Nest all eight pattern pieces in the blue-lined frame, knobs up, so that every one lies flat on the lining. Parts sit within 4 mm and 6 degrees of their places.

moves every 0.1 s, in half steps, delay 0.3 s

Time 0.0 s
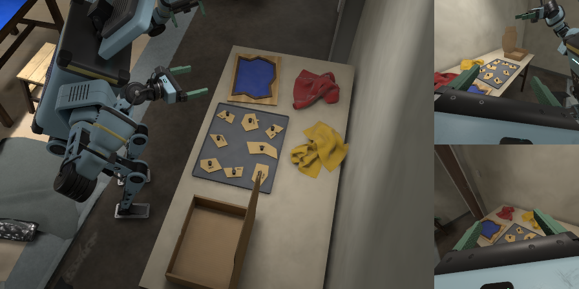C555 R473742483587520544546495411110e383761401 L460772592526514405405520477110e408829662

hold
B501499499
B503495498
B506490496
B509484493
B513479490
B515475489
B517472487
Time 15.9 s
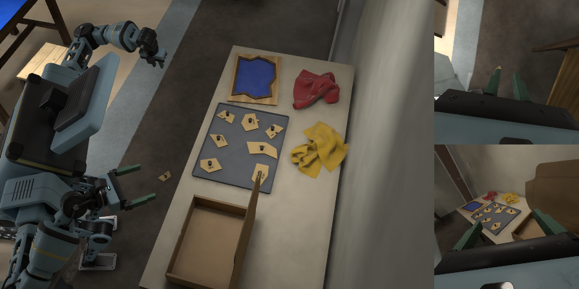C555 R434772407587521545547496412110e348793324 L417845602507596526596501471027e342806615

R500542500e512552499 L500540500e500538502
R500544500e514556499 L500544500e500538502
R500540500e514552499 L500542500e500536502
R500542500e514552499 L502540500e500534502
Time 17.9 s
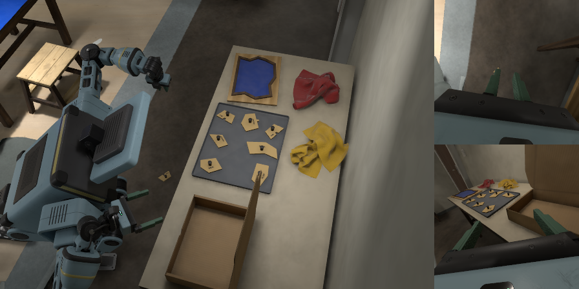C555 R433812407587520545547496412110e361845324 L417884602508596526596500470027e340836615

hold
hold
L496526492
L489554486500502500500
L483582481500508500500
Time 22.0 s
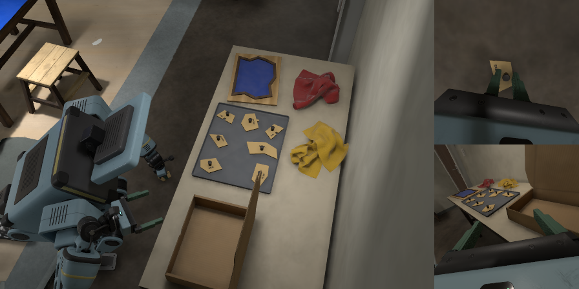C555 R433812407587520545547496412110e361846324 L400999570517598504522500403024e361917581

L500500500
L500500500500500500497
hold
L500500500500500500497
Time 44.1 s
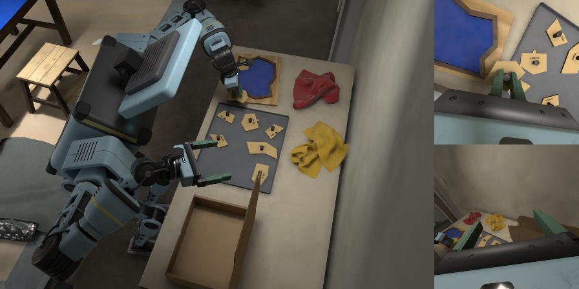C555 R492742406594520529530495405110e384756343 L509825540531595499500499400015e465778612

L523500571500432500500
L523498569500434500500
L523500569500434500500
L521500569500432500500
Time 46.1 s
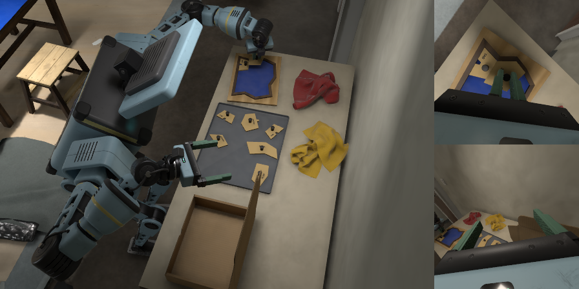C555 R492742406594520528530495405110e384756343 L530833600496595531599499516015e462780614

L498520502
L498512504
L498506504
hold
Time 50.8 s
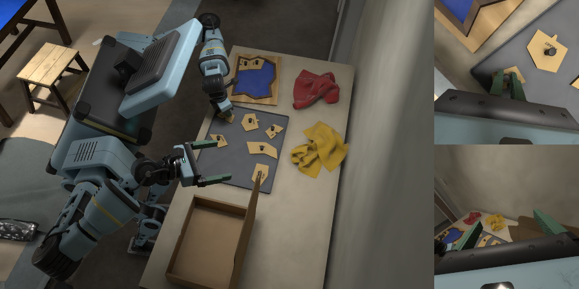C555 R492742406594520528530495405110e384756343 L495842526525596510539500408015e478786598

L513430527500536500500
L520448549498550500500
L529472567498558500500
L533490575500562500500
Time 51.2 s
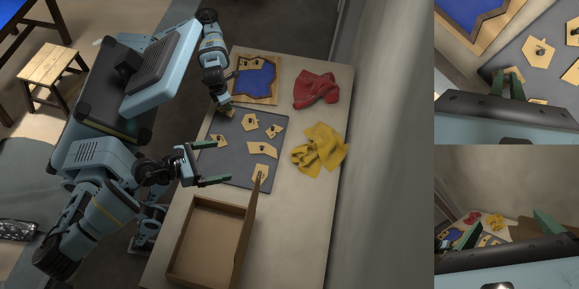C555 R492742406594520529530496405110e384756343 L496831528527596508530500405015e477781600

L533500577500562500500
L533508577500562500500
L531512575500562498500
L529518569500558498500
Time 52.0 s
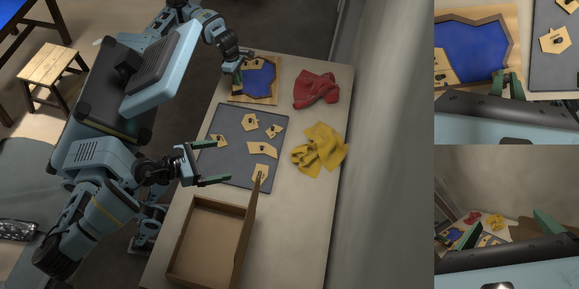C555 R492742406594520529530495405110e384756343 L509828558523596485446500416015e446779624

hold
hold
hold
hold
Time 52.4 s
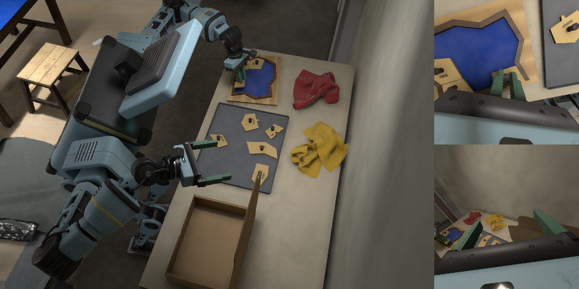C555 R492742406594520529530495405110e384756343 L512833564522596482436500423015e442780625

L504514498500502500500
L508526498
L508530500
L502526500
L498520498e502496500
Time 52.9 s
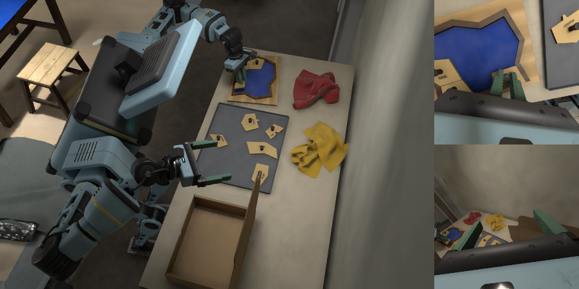C555 R492742406594520528530495405110e384756343 L512835564521596482436500423015e442781625

L496512496
hold
hold
hold
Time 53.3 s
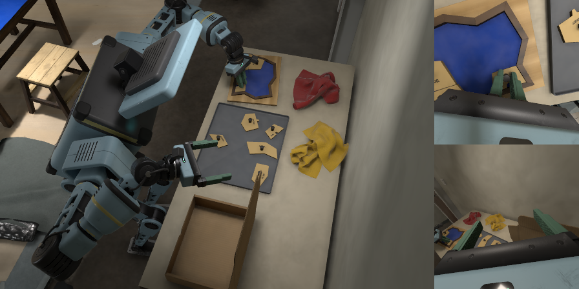C555 R492742406594520528530495405110e384756343 L513840564521596482436500423015e443781625

L498502500500502502512
hold
L500500500500500500500
hold
L500486500
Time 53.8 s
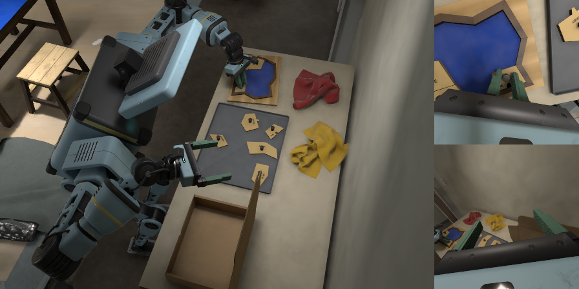C555 R492742406594520528530495405110e384756343 L512840563521596481435499424027e443781625

L500466500
L495450486500504500500
L484442461500514500500
L473452431500526500500
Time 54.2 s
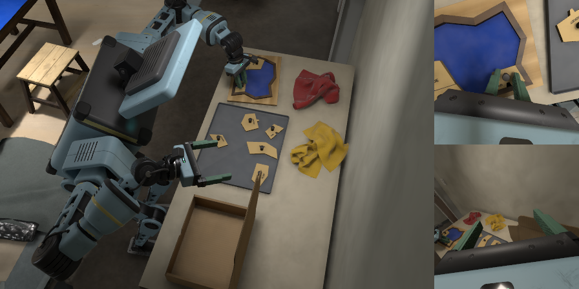C555 R492742406594520528530495405110e384756343 L512838564521596482435499424027e443781625

L462478408500538500500
L455496394498546498500
L453502390498550498500e558498465
L453500388498550500500e568496457
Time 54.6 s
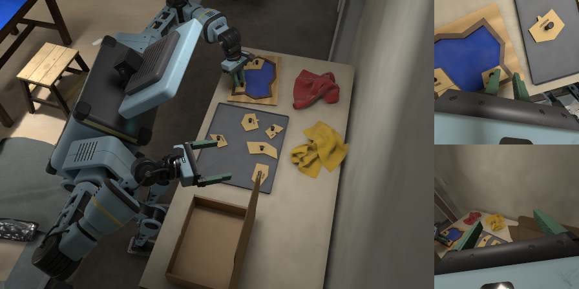C555 R492742406594520528530495405110e384756343 L508828553519596479425500433027e446779624

L453500388498550500500e574496447
L453502390498550500500
L453502390498548500500
L455510398498544500500
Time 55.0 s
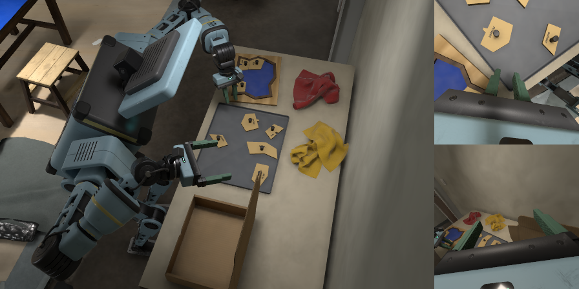C555 R492743406594521528530495405110e384755343 L497828529510596472406500465027e459779616

L462516410498536500500
L471522429498526500500
L482528453500514500500e530510455
L493524474
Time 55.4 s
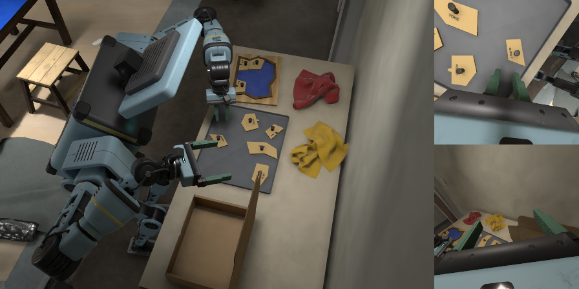C555 R492742406594520528530495405110e384755343 L487829506500595470400500500027e475780601

hold
L500502500
hold
hold
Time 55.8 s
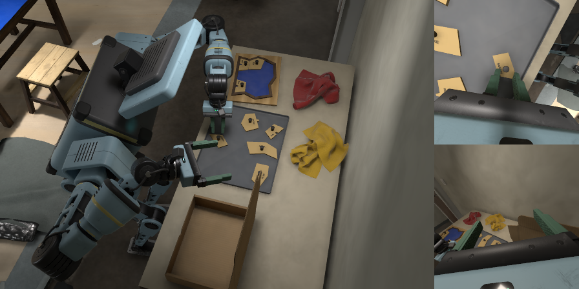C555 R492742406594520528530495405110e384756343 L484834497497595470400500509027e483783591

L502518494500500500497
L501536488500500500496
L501538486
L500530490500500500497
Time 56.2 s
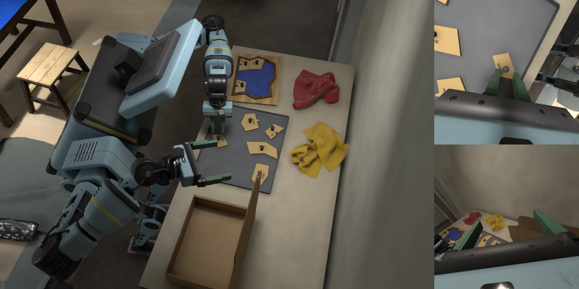C555 R492742406594520528530495405110e384756343 L484834497497595469400500509027e483783591

L500516494
L500506498500500500497
L500500500
L500500500500500500497
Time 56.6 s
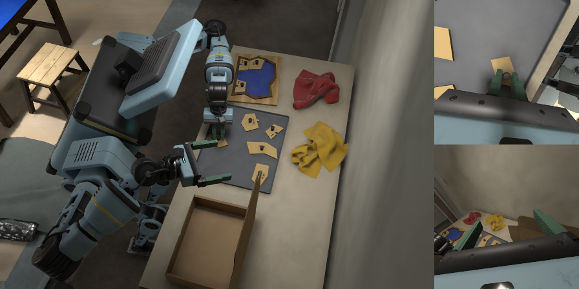C555 R492742406594520528530495405110e384756343 L484842494497595469400499509020e484787589

hold
L500494500
L500472500
L500446504500496500500
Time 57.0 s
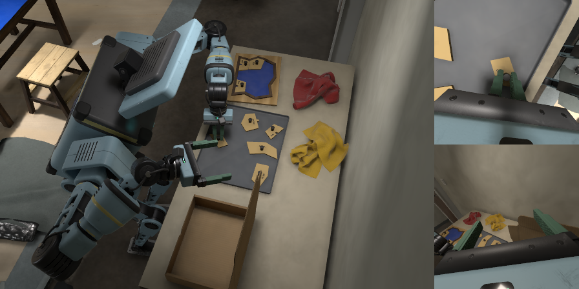C555 R492742406594520528530495405110e384756343 L484842494497595469400500509015e484787588

L509430516500476500500e493458518
L521430531500456500500e483456533
L530452545500442500500e476470541
L534478552500434500500e472484543
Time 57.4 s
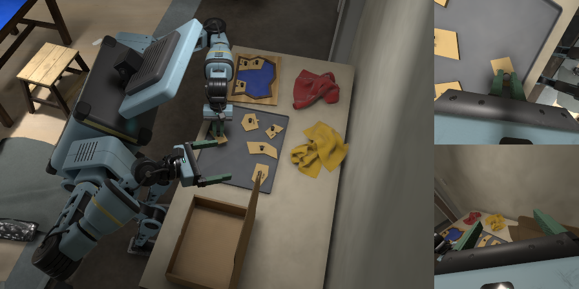C555 R492742406594520528530495405110e384756343 L484834495498595469400500505015e484785589

L537492556500432500500
L537498556500432500500
L535502558500430500500
L535502558500430500500
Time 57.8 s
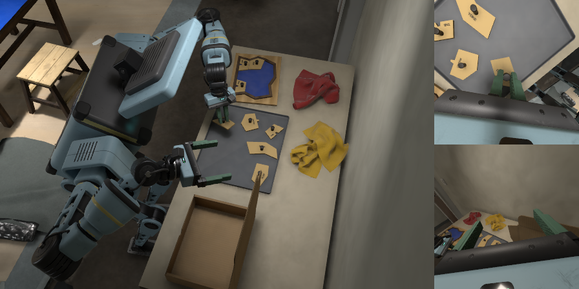C555 R492742406594520529530495405110e384756343 L491825505512595471408500461015e479778596

L535500558500432500500
L533500559502432500500e483492521
L533500561502432500500
L533498561500432500500
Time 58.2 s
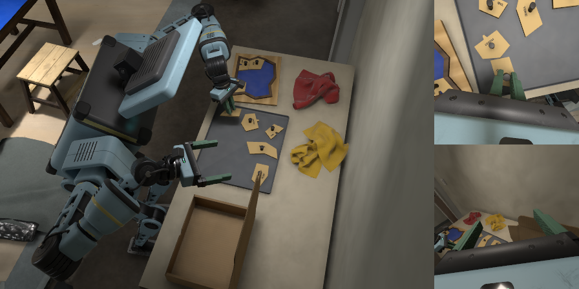C555 R492742406594520529530495405110e384756343 L499825517524595481440499420015e473778604

L533500561500430500500
L531502559500430500500
L529502559502432500500
L529504559502432500500e496496504
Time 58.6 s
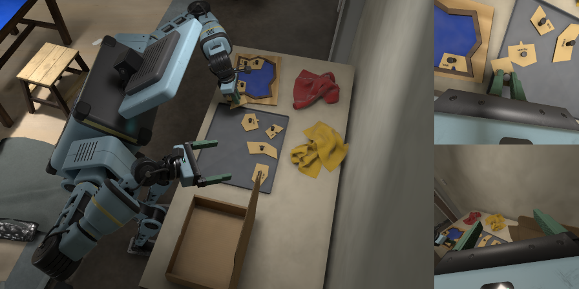C555 R492742406594520529530495405110e384756343 L506825531530595495487499401015e470777608

L529506559500432500500e498496500
L529510559500432500500e498502502
L527516559500436500500e496506504
L527520557502444500500
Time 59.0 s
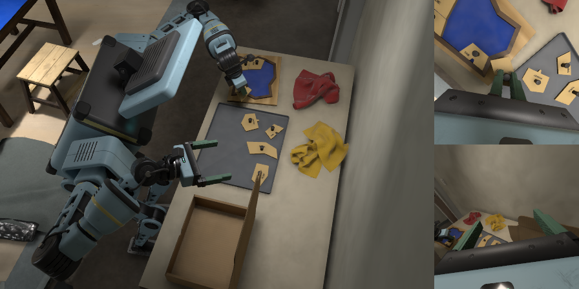C555 R492742406594520528530495405110e384756343 L513826544528595512539500408015e468777609

L524524549502462500500
L520528539500480498500
L511518524500492498500
hold
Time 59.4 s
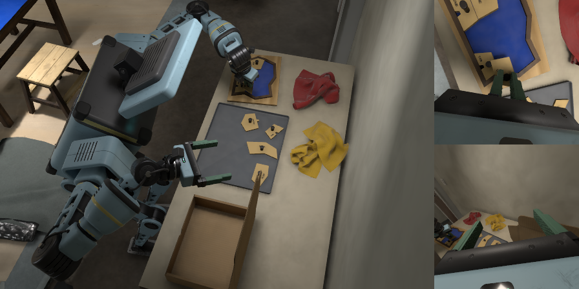C555 R492742406594520528530495405110e384756343 L519830556520595523575500434015e468778609

hold
hold
L502500498500500500500
L502502500
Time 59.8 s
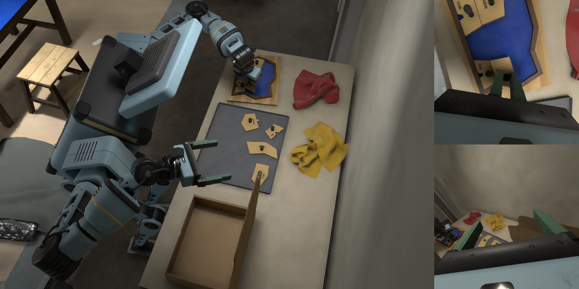C555 R492742406594520528530495405110e384756343 L521833560520595524579499439015e466780611

L502514502
L504526502500498500500
L504530502
L502526500
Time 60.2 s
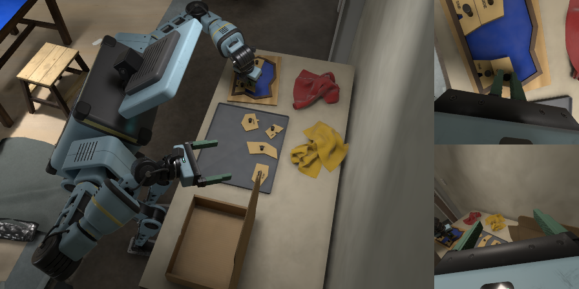C555 R492742406594520528530495405110e384756343 L521833560520595524579499439015e467780610

L498520500
L496512498
hold
L498502500
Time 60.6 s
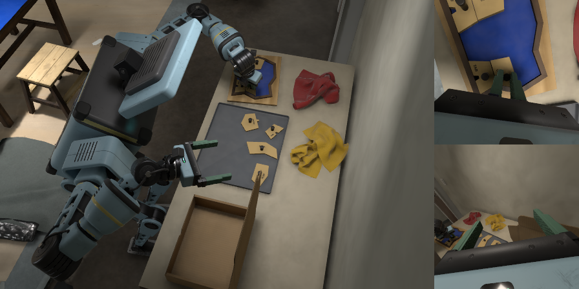C555 R492742406594520528530495405110e384756343 L522839560519595524579500439015e467782610

hold
hold
L500502500500500500512
hold
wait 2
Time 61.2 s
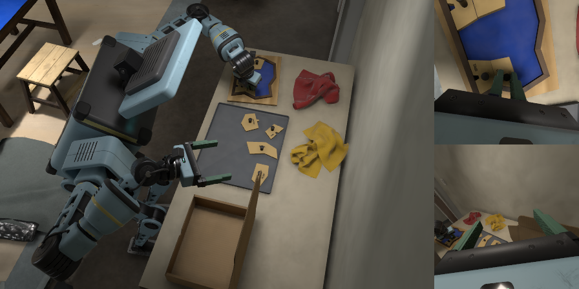C555 R492742406594520528530495405110e384756343 L521840560519595524579499439015e467783610

L500486500
L500464500
L503446486500510500500
L510440463500526500500e515472487
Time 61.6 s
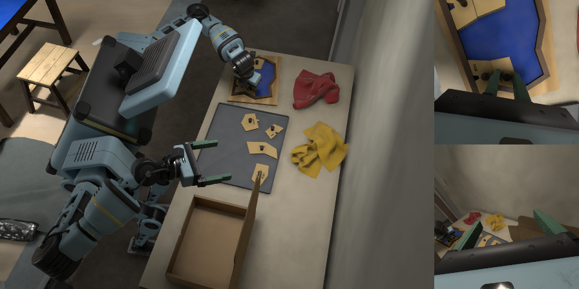C555 R492742406594520528530495405110e384756343 L521840560519595524579499439027e467783610

L517454439500542500500
L523478423502554500500
L524494415502560498500
L524500415500562498500
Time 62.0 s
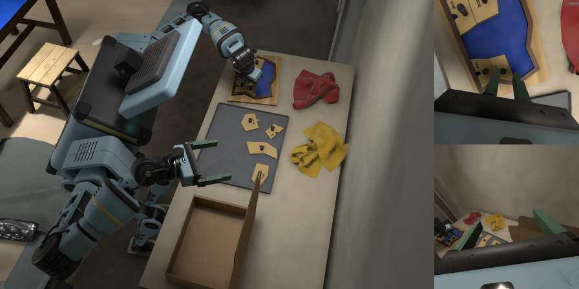C555 R492742406594520528530495405110e384756343 L522830557522595522573499432027e468779609

L524500413500562498500
L524500413500562498500e532496457
L524502413500562498500e530496457
L524504413500562498500e526500461
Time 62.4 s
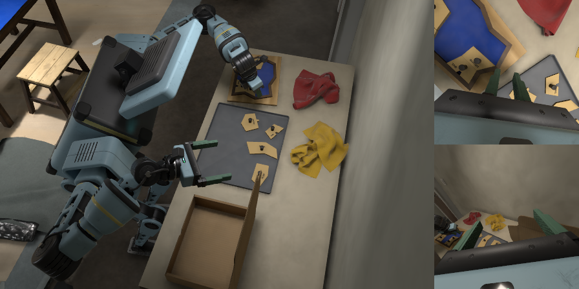C555 R492742406594520528530495405110e384756343 L527828539530595512538500407027e476778601

L524510417500560498500
L525514423498554498500
L521522437498540498500
L518526457500522498500
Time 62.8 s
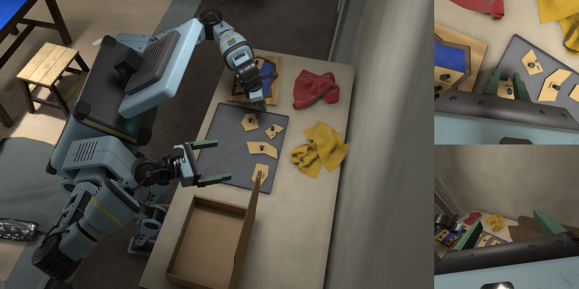C555 R492742406594520528530495405110e384755343 L532828520533594497492500400027e482778592

L511524477500510500500
L506512492
hold
hold
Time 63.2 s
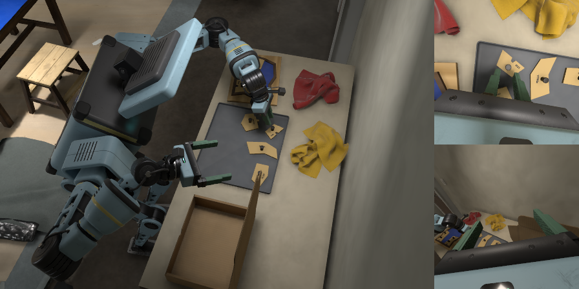C555 R492742406594520528530495405110e384755343 L537832506532594487462500407027e487780583

L506518500500500500497
L512536499
L514538497
L510528496500500498497
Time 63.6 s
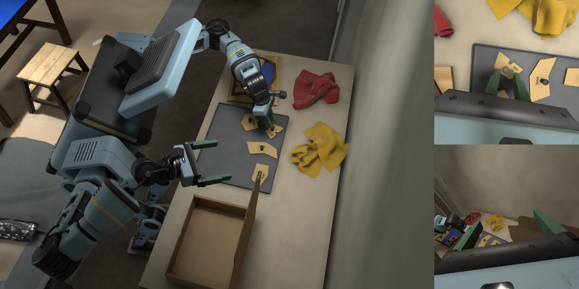C555 R492742406594520528530495405110e384755343 L538834505531594486461500408027e487781582

L506516498
L502506500500500500497
hold
L500500500500500500497
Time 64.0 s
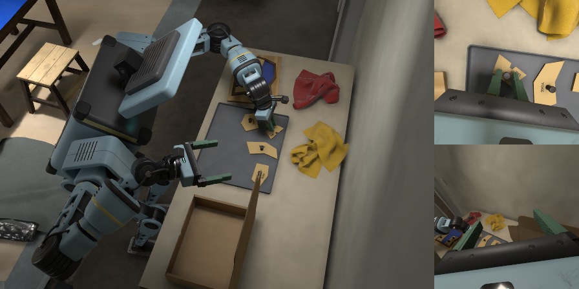C555 R492742406594520528530495405110e384755343 L540841504531594486461500408021e488785581

hold
L500500500500500500497
hold
L498496500
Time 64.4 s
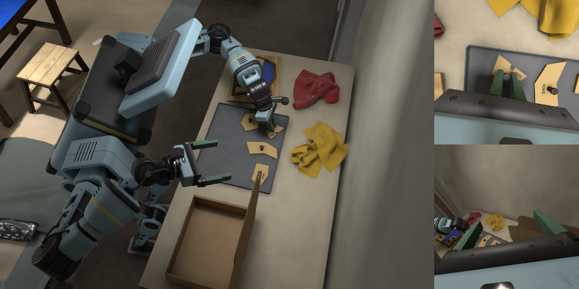C555 R492742406594520528530495405110e384755343 L540842504531594486461500408015e488785580

L498472500
L498446504500498500500e498468508
L489426527500492500500
L479424557500486500500
L468450590498478500500
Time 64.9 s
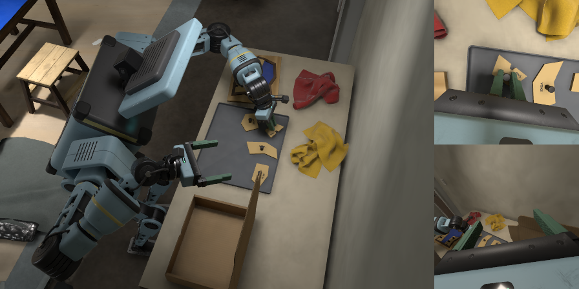C555 R492742406594520528530495405110e384756343 L540838504532594486461500408015e488784581

L459482616500470502500
L456498626500468502500
L454502626500468500500e424498590
L454504626500468500500e416496586
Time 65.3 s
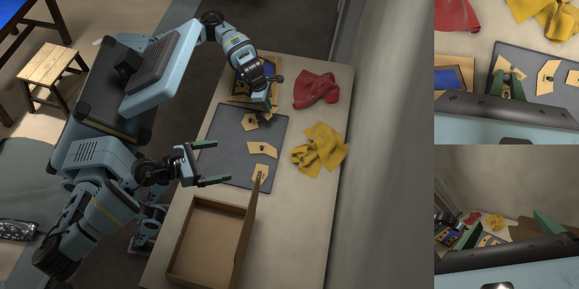C555 R492742406594520529530495405110e384756343 L535825519533594490473499404015e483777591

L454502626500468502500
L454504626500468502500
L456510624500468500500
L459520614500472500500
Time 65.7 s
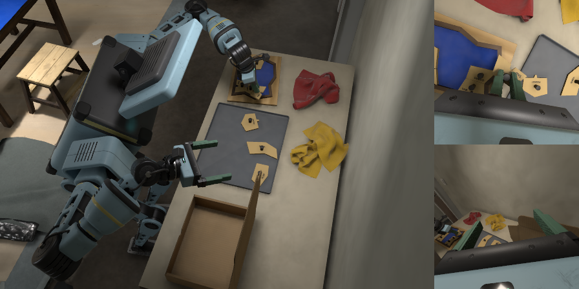C555 R492742406594520529530495405110e384756343 L525825547535594498497499400015e466777611

L463526602502476500500
L471530575502486502500
L482528549500494502500
L493518524
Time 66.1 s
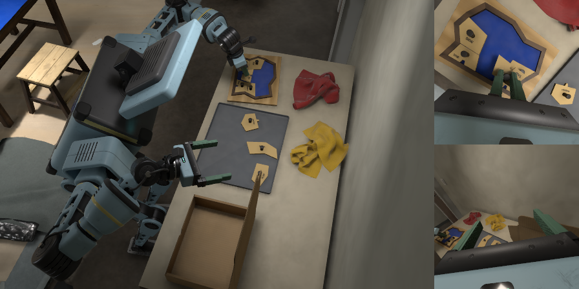C555 R492742406594520529530495405110e384756343 L516828573534594506520499402015e445779624

hold
hold
hold
hold
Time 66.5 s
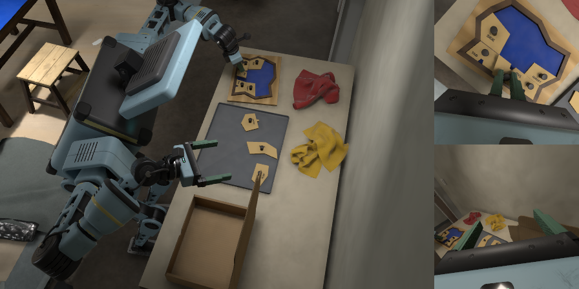C555 R492742406594520529530495405110e384756343 L512833582533594508524499403015e435780628

L502512498500498500500
L504522496
L504526498500498500500
L502522500
L500518500
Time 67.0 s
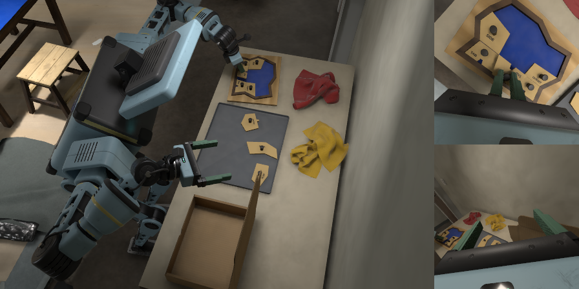C555 R492742406594520528530495405110e384756343 L513835582533594508525500403015e435780628

L500512500
L498506500
L496504502
L496502502
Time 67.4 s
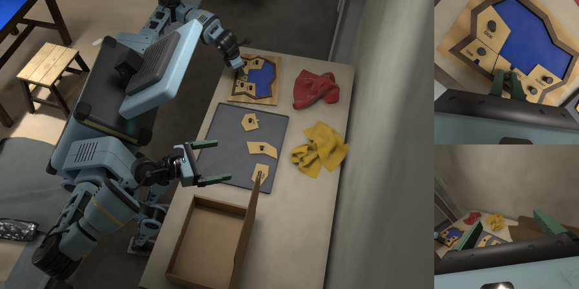C555 R492742406594520528530495405110e384756343 L513839582533594508526500403015e436781627

hold
hold
hold
L500500500500500500512
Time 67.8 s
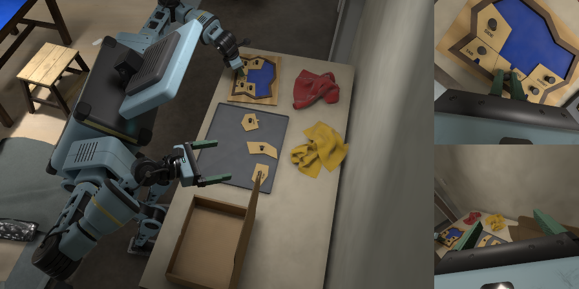C555 R492742406594520528530495405110e384756343 L512840582533594508526499403015e436781628

hold
hold
hold
L500488500
L500464500
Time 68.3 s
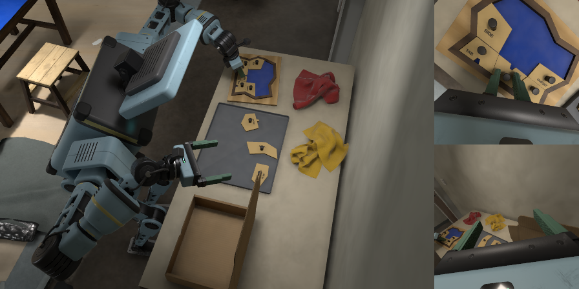C555 R492742406594520528530495405110e384756343 L512840582533594508526499403027e436781628

L501446486500510500500
L504442462500530500500
L507456442500548500500e526488493
L511480429500558500500e530490491
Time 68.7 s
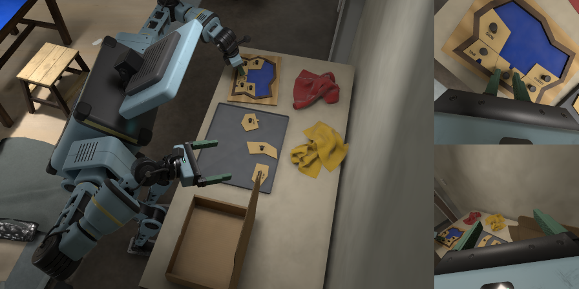C555 R492742406594520529530495405110e384756343 L512835582533594508525499403027e436780628

L511496425500562500500e534494488
L509502428500564500500
L509500428500564500500
L507500428500564500500
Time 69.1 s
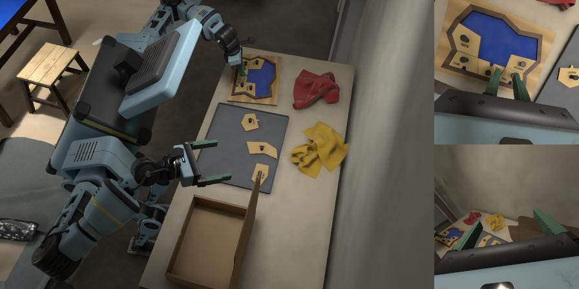C555 R492742406594520528530495405110e384755343 L514827569534594496488500401027e440778626

L507500428500564500500
L507498428500564500500
L505500430500564500500
L505500430500564500500e551498468
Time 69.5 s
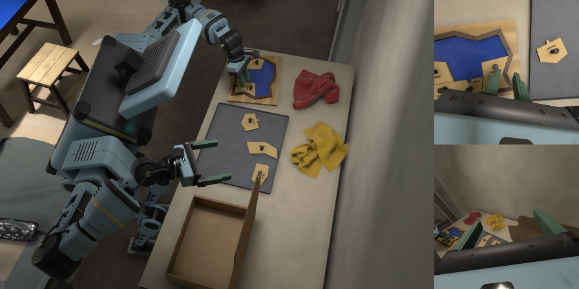C555 R492742406594520528530495405110e384756343 L515827553528594481443500418027e449778622

L505502430500564500500e554496462
L505504432500564500500
L503510434500562500500
L503516436500556500500
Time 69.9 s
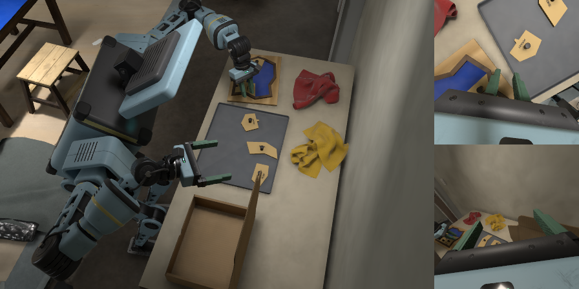C555 R492742406594521528530495405110e384756343 L517827537515594470411500454027e460779616

L503522444500544500500
L502528458500526500500
L501526474500512500500
hold
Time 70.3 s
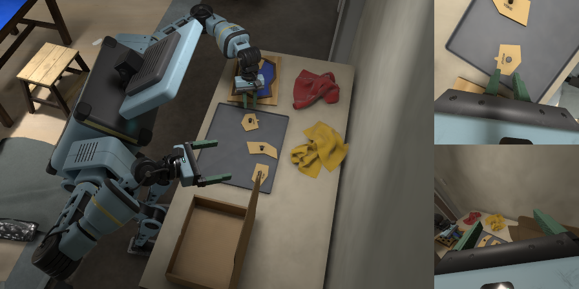C555 R492742406594520528530495405110e384756344 L517830523501594467400499497027e472780606

hold
hold
L500518494500500498497
L499536488500500498496
